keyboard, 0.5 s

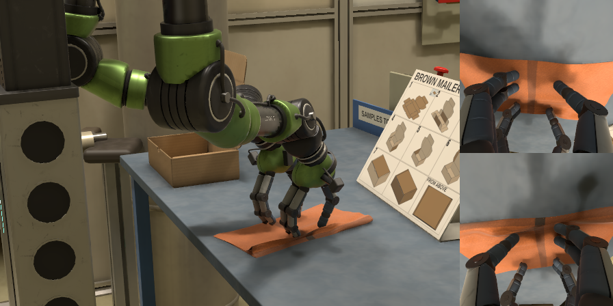R 134 513 1423, -11 99 11, -83 -3 -56, 56, tips 0 -37 146, 12 36 147, -12 36 147. L 88 511 1490, 6 99 -15, 83 4 56, 55, tips 0 37 145, 12 -35 146, -12 -36 146. Base. Camera 536, -1 25 97, 100 4 0

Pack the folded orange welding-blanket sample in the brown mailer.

R> f7 x1 thumb 0 -1 0 L> f5 s1
